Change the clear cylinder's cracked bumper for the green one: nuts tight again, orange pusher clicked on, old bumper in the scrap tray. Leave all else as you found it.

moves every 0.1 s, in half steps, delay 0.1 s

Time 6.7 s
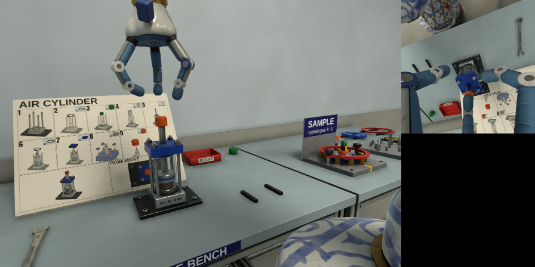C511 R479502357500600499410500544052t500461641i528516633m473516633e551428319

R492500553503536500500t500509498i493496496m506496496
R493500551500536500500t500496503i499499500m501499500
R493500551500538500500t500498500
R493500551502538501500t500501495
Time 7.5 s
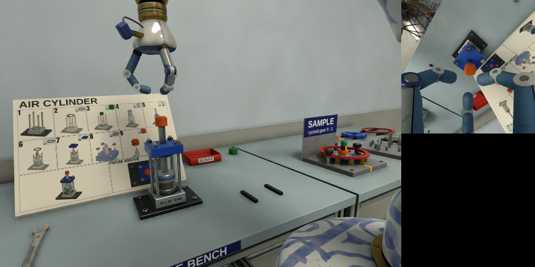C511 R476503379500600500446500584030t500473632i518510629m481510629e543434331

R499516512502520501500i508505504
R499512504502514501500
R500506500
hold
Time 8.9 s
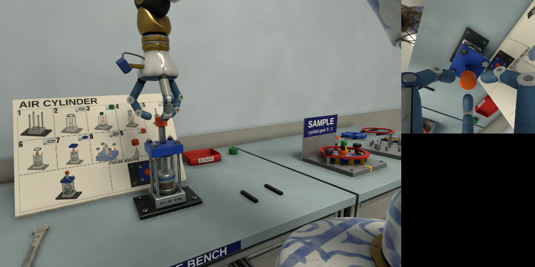C511 R477518380500600500458500591044t500470633i526515633m474514632e541436334

hold
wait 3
Ri498499500m502499500
Rt500503500i496497500m504498500
Rm504498500
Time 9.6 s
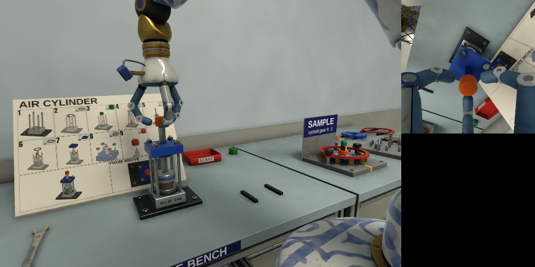C511 R477520380500600500458500591042t500470633i525515633m475514632e541436335

Rt500504500i496497500m504498500
Rt500505500i496498500m504498500
Ri496498500m504498500
Rt500504500i495498500m504498500
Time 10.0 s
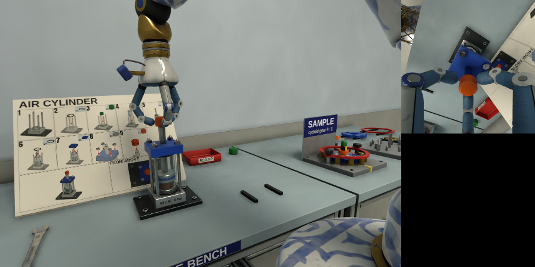C511 R477520380500600500458500591031t500475633i520511633m480512632e541436334

Rt500504500i496498500m504498500
Rt500504500i496498500m504498500
Rt500504500i500500499m499500500
Rt500504496i492495494m507496495
Rt500510492i484491488m515491488
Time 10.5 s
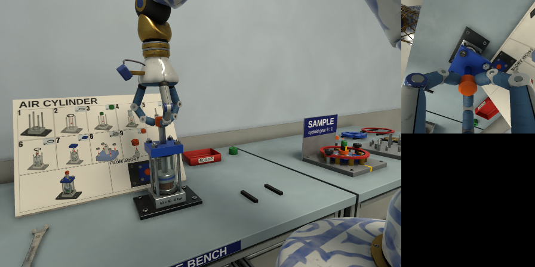C511 R477520380500600500458500591025t500479634i517510633m482510633e541436334

R500498500t500514489i479488483m521488483
R500486500t500514491i480489485m520489485
R501472498
R501462498
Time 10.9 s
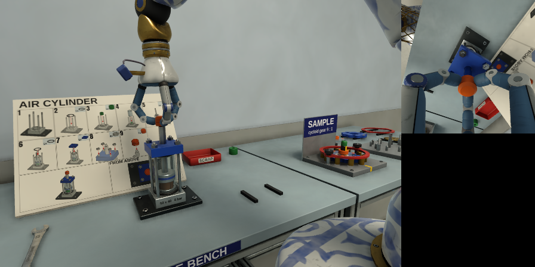C511 R477519380500600500458500591022t500480632i516509632m483509631e541436334

R501458498
R500456500
R500456500
R501458498
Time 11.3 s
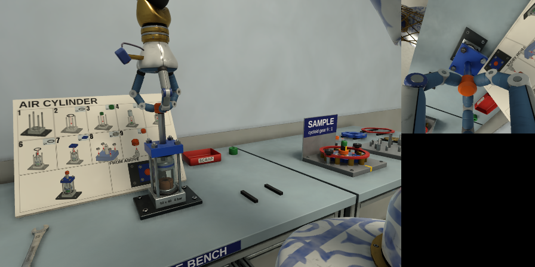C511 R477511380500600500458500591022t500480632i516509632m483509632e542435333

R504460498
R519472494
R536490486
R560498476
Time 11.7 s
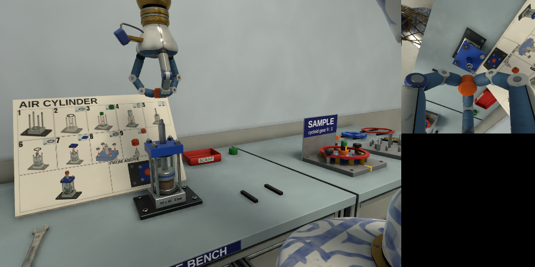C511 R478504380500600500458500591022t500480632i516509632m484509632e543434331

R581498469
R594500463
R598506461
R594526463
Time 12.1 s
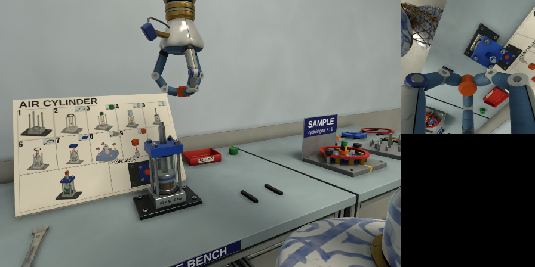C511 R494503374499600500458499591022t500480632i516509632m484509632e553428319

R586548468
R565572477
R542590485
R520602492
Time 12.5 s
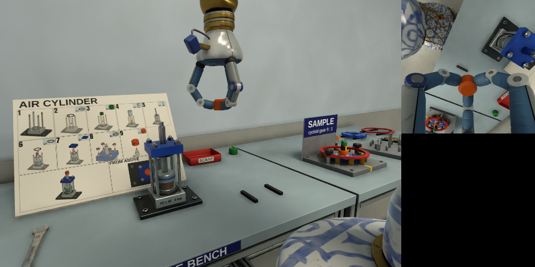C511 R511513367499600500458499591022t500480632i516509632m484509632e561425307

R507606497
R500608500
R500608500
R500608500
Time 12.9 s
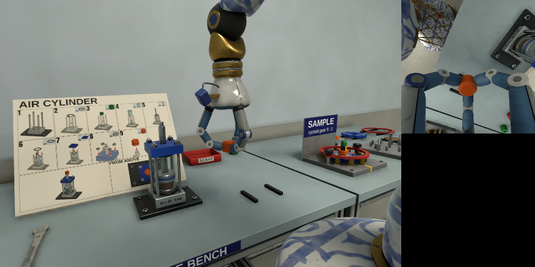C511 R514535366500600499458501591022t500480632i516509632m484509632e557426316

R502606501
R500596500e470528567
R499580502
R499560502
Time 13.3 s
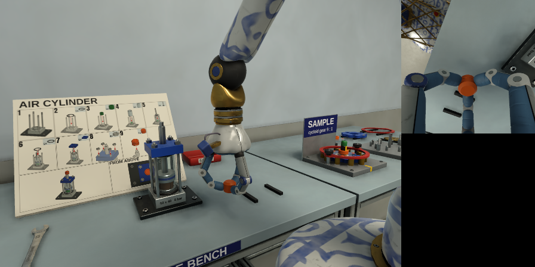C511 R514557366500600499458501591022t500480632i516509632m484509632e550432330

R499542502
R500530500
R500522500
R500512500
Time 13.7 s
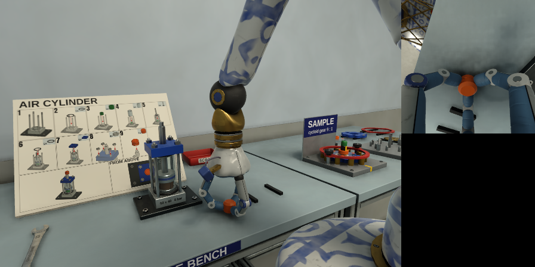C511 R514568366500600499458500591022t500480632i516509632m484509632e546436338

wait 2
Rt500507496i489495493m511494493
R500504500t500501500i499500500m501500500
R500502500t500499500i501500500m499500500
Rt500498500i501501500m499501500
R500500500t500498500i502501500m499501500
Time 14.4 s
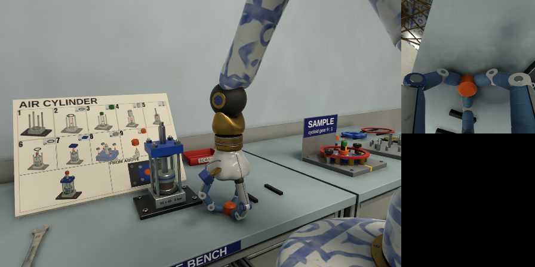C511 R514569366500600500458500591025t500478632i517509632m482510632e545436338

R500496500t500497500i502501500m498501500
R500484500t500491500i509505500m492505500
R500472500t500489503i512508504m487508504
R500456500t500487509i514509510m485509511
R500442500t500484514i512507512m485509514
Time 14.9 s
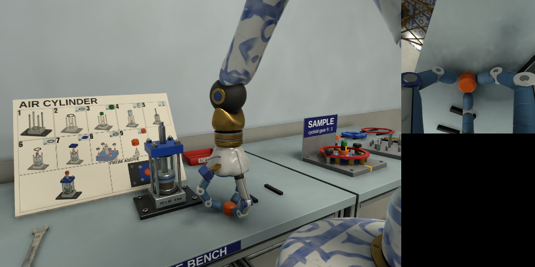C511 R514565366500600500458500591046t500468634i527515634m473516634e548434334

R500422500t500483510i515509510m488507509
R500408500t500484505i515509506m486508505
R501398498
R501396498
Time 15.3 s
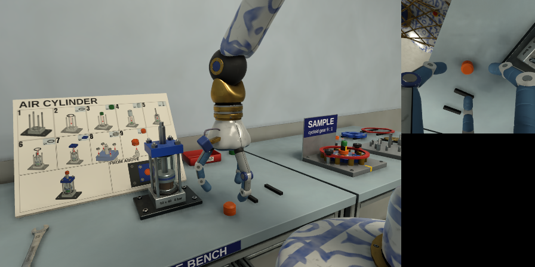C511 R514550366500600500458500591082t500450647i542525646m458524646e554429325

R500394500t500497500
R500394500
R500394500t500499500
R496398502
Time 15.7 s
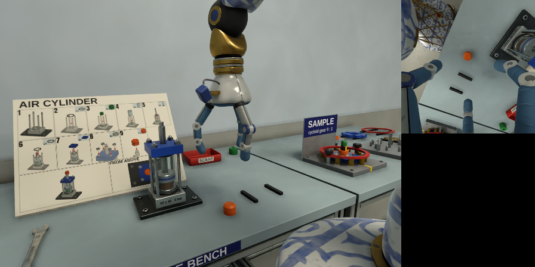C511 R514528366500600500458499591096t500444647i548528647m452528647e560426311

R480418511
R461440521
R437468534
R417488545
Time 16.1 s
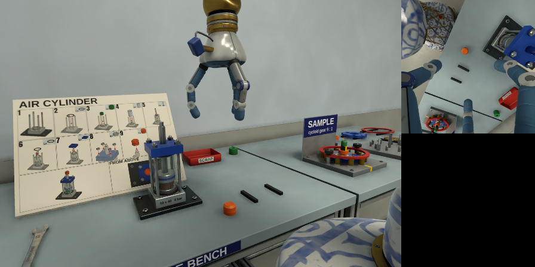C511 R510510368500600500458500591096t500444647i548528647m451528647e561425308

R408500551
R404502550
R404502550502500501500
R404502550
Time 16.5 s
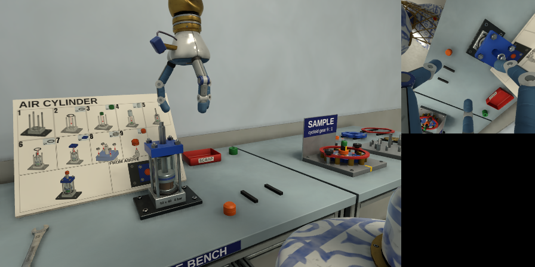C511 R492509377501600499458501591096t500444647i548528647m451528647e551430325

R406502551
R408504551
R421518543
R437534534
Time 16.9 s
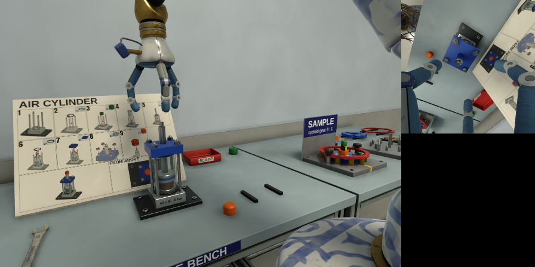C511 R472509388501600499458501591096t500444647i548528647m451528647e537440339

R462554520
R483566510
R496556502
R500536500
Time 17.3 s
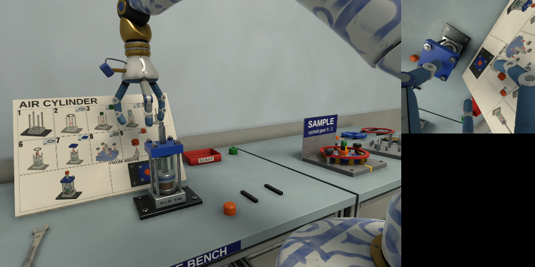C511 R464519393501600500458501591096t500444647i548528647m451528647e529448345

R500518500
hold
hold
hold
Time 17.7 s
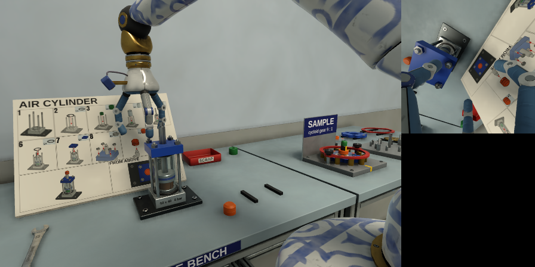C511 R463524393500600500458500591096t500444647i548528647m451528647e529449346

R500510500
R500518500
R497518505
R498510510
R504504512
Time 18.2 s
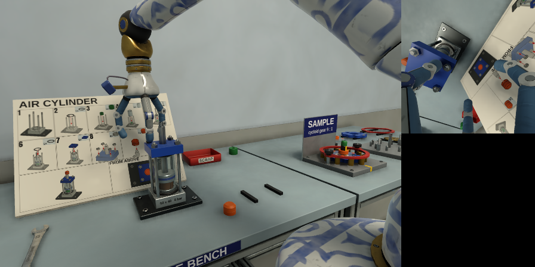C511 R463527393500600500458500591096t500444647i548528647m451528647e528450346

R510502514
R507502517t500502500
R502500518t500503500
R495500521
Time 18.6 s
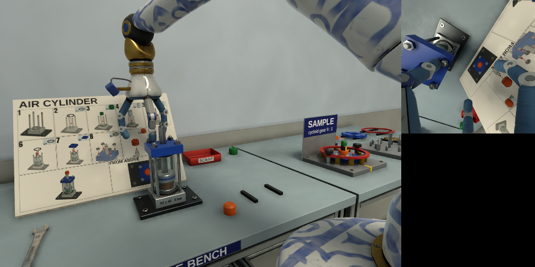C511 R464527396500600500458500591098t500441646i548528647m451528647e528451348

R489502519t500505500
R480502511
R477500501
R475498490
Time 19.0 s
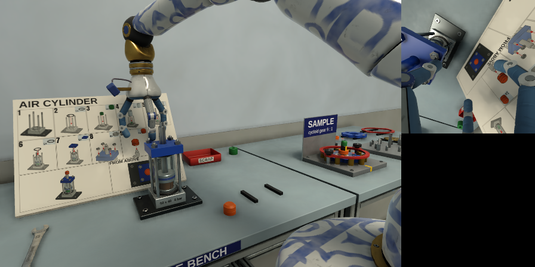C511 R463527400501600500458500591095t500444646i548528647m451528647e526454350

R483500483t500499500
R495500479e505492496
R500500478t500497500
R510500482
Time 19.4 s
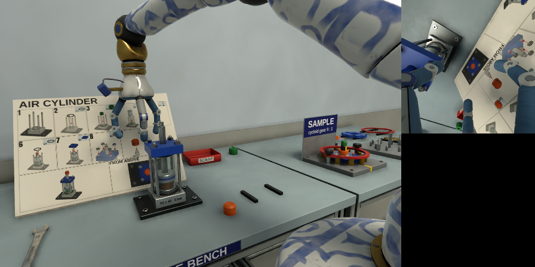C511 R459527397500600500458500591093t500448646i548528647m451528647e524455349

R518500485t500494501
R522500493t500493501
R524500500t500492500
R520500509
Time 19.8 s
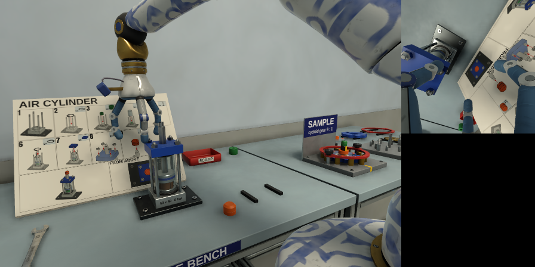C511 R461527393500600500459500591095t500444647i548528647m451528647e527451348

R515500513
R509500516t500501500
R502500518t500503500
R495500521t500504500
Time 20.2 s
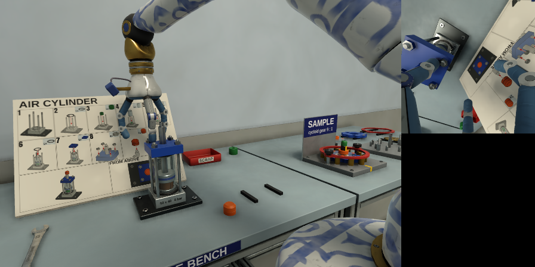C511 R464527396500600500458500591099t500439646i548528647m451528647e529451349

R489502519t500505500
R480502511t500505501
R476500500t500504501
R475500487t500504500
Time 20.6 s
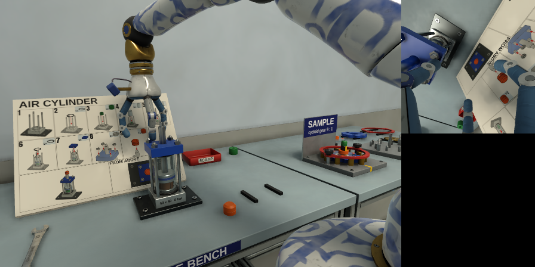C511 R463527400501600500458500591097t500442646i548528647m451528647e526454351

R484500481t500501500
R495498479t500499500
R502500480t500497500
R508500481t500494500
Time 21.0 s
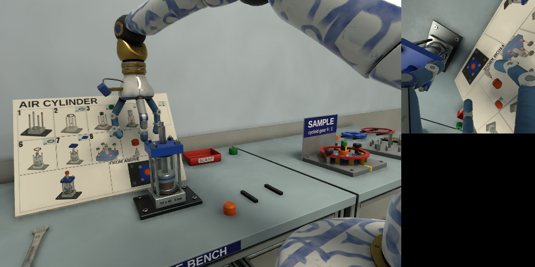C511 R459527397500600500458500591092t500449647i548528647m451528647e525455349

R514502483t500491500
R520500492t500490500
R524502500t500491500
R522502510
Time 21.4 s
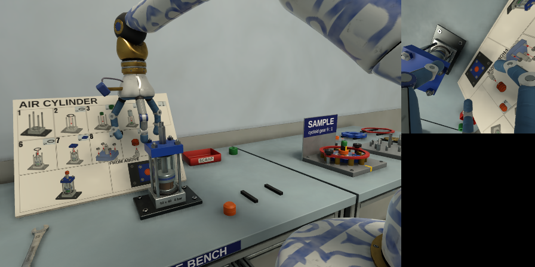C511 R461527393500600500458500591095t500445647i548528647m451528647e527451347

R515500513
R509498516t500501500
R503500519t500502500
R495500521t500503500
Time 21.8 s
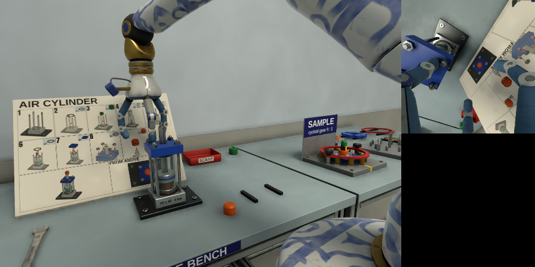C511 R464527396500600500458500591099t500439647i548528647m451528647e529451348

R489500519t500504500
R480500511t500505500
R474502502t500506500
R474502489
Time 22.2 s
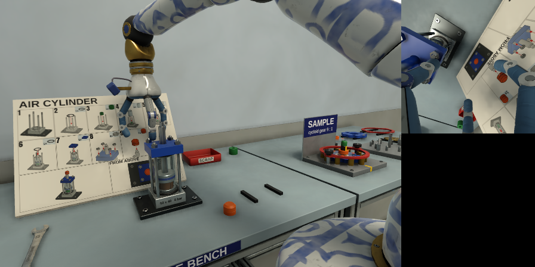C511 R463527400501600500458500591098t500441646i548528647m451528647e526454350

R480502479t500503500
R493498478t500500501
R502498480t500498500
R508500481t500494500
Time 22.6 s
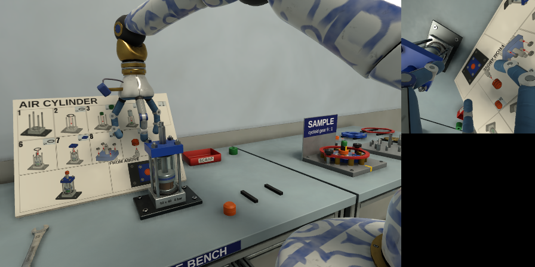C511 R459527397500600500458500591092t500449646i548528647m451528647e524455349

R515502481t500492500
R525500488t500490500
R529500493t500490500
R520502499t500493500
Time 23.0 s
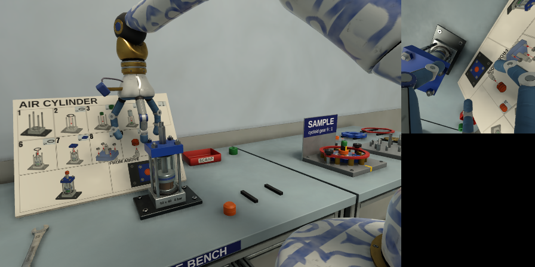C511 R461527393500600500458500591094t500446646i548528647m451528647e527451347

Rt500499500
Rt500503500
Rt500504500
R502498501
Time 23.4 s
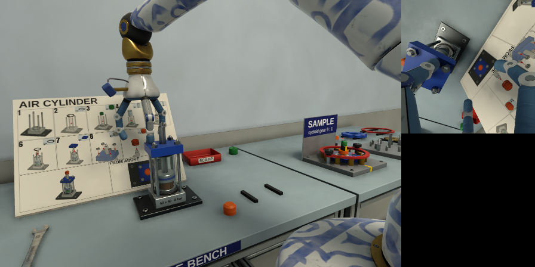C511 R463528393500600500458500591098t500441646i548528647m451528647e529450347

R504498508
R506498516
R505500521
R501500523t500502500
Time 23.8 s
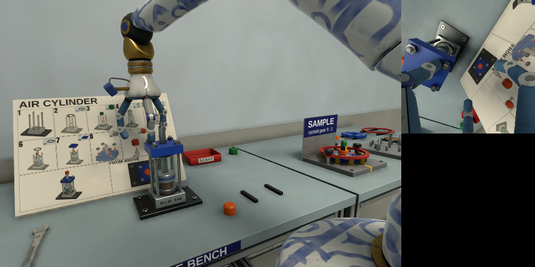C511 R464527395500600500458500591097t500442646i548528647m451528647e529450347

R494500523
R488502521t500505501
R480502511
R476502500t500504501
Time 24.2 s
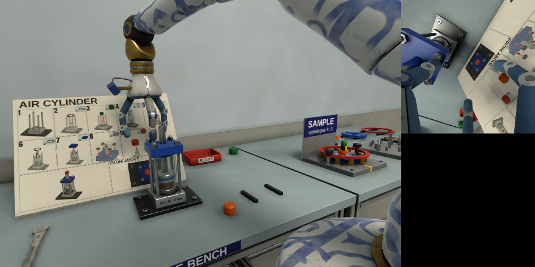C511 R464527399500600500458500591097t500443646i548528647m451528647e527453350

R476500488t500503500
R481502482
R494500481t500499499
R502500480t500497500
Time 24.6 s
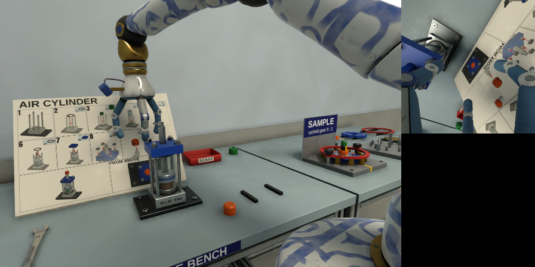C511 R459527398500600500458500591093t500448647i548528647m451528647e524455350

R509500480t500494500
R514500483t500491500
R520500492t500490500
R524500500t500490500
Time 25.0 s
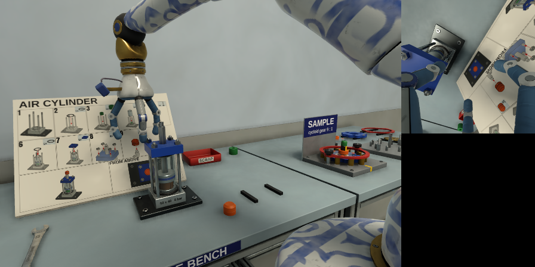C511 R459527394500600500458500591092t500450647i548528647m451528647e526452347

R523500509
R517500514
R509500516t500501500
R503500519t500502500
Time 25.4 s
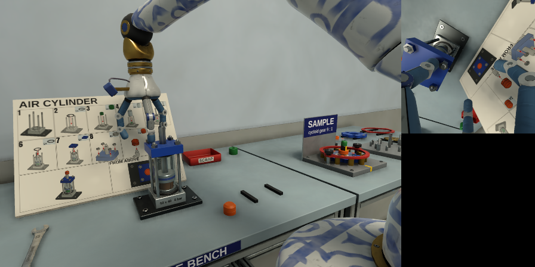C511 R464527395500600500458500591099t500439647i548528647m451528647e528450347

R495500521t500503500
R489500519t500505500
R480500511t500506500
R474500502t500507500
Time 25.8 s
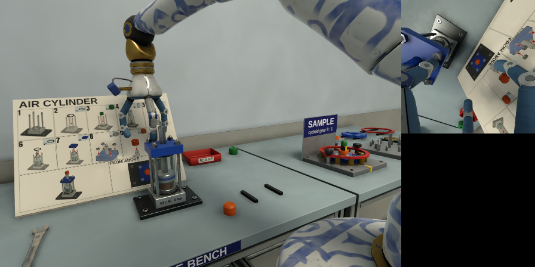C511 R464527399500600500458500591099t500439646i548528647m451528647e527453350

R472500491t500507500
R476502478
R492500477t500500501
R502500480
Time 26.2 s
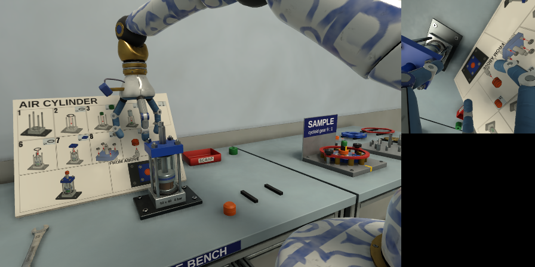C511 R459527398500600500457500591093t500448646i548528647m451528647e524455350

R509500480t500495501
R514502483t500491500
R520500492t500490500
R524500500t500489500
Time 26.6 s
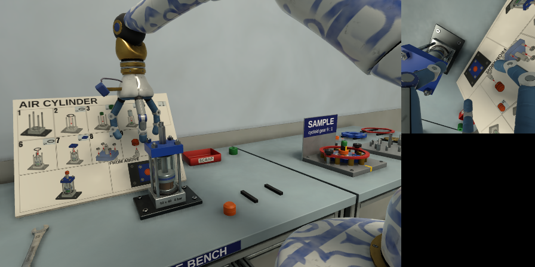C511 R459527394500600500458500591091t500451647i548528647m451528647e526452347

R525498510t500491500
R520500514
R509500516t500500499
R502500518t500503500
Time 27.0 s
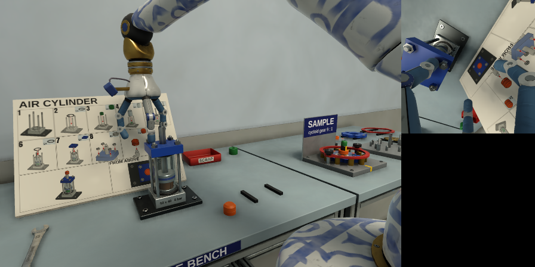C511 R464527395500600500458500591099t500439647i548528647m451528647e528450347

R496498519t500505500
R489500519t500507501
R481500513t500509501
R473502503t500510500
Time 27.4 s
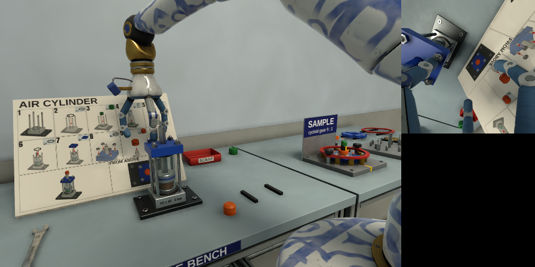C511 R464527399500600500458500591100t500438646i548528647m451528647e527453349

R474500489t500507500
R482500480t500501500
R495498479t500498500
R500500478t500495500
